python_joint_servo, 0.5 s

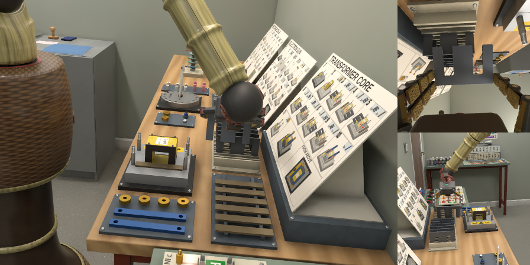R joints 52 56 17 65 53 85 36, 579 -351 138, 38 80 -47, -90 43 0, 120. Torso joints 303. Base. Camera 113 -1156 498, 39 83 -41, 92 -39 9
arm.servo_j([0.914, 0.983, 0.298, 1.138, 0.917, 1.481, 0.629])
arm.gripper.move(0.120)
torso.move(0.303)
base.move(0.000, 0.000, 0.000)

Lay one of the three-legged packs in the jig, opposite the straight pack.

arm.servo_j([0.758, 0.521, 0.436, 1.588, 0.687, 0.916, 0.731])
arm.gripper.move(0.110)
